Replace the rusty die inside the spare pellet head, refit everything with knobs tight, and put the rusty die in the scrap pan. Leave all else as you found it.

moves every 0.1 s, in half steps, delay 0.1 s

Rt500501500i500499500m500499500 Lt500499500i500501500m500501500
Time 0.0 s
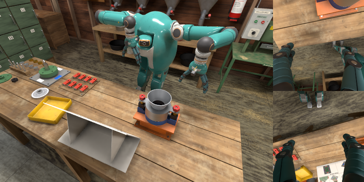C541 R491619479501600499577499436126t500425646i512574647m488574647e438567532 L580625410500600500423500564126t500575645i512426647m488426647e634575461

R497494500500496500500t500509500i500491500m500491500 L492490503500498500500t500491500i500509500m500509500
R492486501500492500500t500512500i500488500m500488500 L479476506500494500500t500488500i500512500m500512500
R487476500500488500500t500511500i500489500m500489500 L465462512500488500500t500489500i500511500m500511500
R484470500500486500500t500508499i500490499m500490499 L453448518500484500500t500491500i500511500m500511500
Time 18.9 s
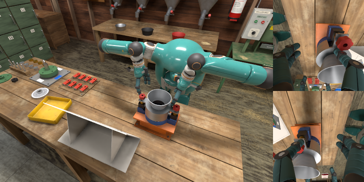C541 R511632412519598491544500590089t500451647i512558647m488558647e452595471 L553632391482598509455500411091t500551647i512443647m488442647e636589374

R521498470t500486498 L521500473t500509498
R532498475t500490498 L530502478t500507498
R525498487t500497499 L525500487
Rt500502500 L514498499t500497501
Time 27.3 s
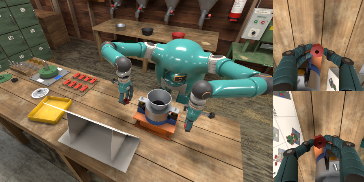C541 R486641394500600501544499590024t500481644i512523646m488522646e457595461 L563645354501600500456501410024t500519644i512477646m488478646e635596372

R489594480e494546489 L493584483
R492588485 L495576490
R495578490 L498566493
R498564496497500500500 L500554497e500520497
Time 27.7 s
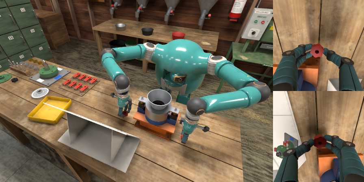C541 R483664388500600501544499590024t500481644i512523646m488522646e456605458 L561666350501600500456500410024t500519644i512477646m488478646e633605370

R500554500 L500546500e501516498
R500538500 L499532502e503510500
R502526501 L500522500
R499514502t500526488i500478492 L500512500
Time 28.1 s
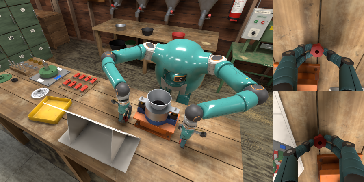C541 R483674388500600500544500590024t500481644i512523646m488522646e455610457 L561674350500600500456500410024t500519644i512477646m488478646e633608369

hold
hold
Rt500514495i500489497m500489497 Lt500486495i500512497m500511497
R500500500t500501500i500499500m500499500 L500500500500502500500t500499500i500501500m500501500
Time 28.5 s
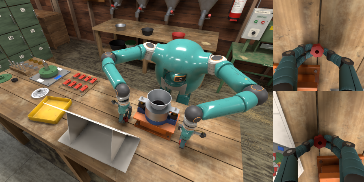C541 R483675388500600500544500590024t500481644i512523646m488522646e455611457 L561675350500600500456500410024t500519644i512477646m488478646e632609369

Rt500499500i500501500m500501500 Lt500501500i500499500m500499500
R500500500500502500500t500498500i500503500m500503500 Lt500502500i500497500m500497500
Rt500497499i500504500m500504500 L500500500t500503500i500496500m500496500
R500498500t500493500i500506500m500506500 L500496500t500509500i500492500m500491500
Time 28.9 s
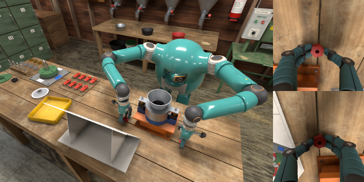C541 R483675388500600500545500589030t500478645i512525646m488525646e455611457 L561675350500600500455500411030t500522645i512475647m488476646e632609369

R500490500t500492500i500506500m500506500 L500478500t500519500i500484500m500484500
R500482500i500503500m500503500 L500456500t500525500i500478500m500477500
R500474500 L500434500t500528500i500474500m500473500
R500468500 L500416503t500529500i500472499m500472500
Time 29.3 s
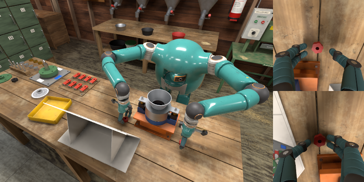C541 R483672388500600500545500589043t500470645i512530646m488530646e455610458 L561669350500600500455500411068t500542645i512457647m488458647e633607369

R501460498 L504402511t500528500i500476500m500474500
R500456500t500499500 L510398519t500518500
R500450503t500499501 L512398529i500490500m500490500
R502448507 L514400539t500505500e513448516
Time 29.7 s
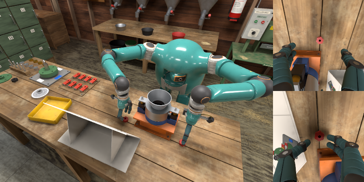C541 R483663388500600500545500589044t500470645i512530646m488530646e456607458 L563647353500600500455500411126t500573646i512430647m488428647e634598371

R505446512 L515402544t500502500
R506446518 L510406546i500499500
R507450522 L490416552
R509454526e498472514 L463428558502498501500
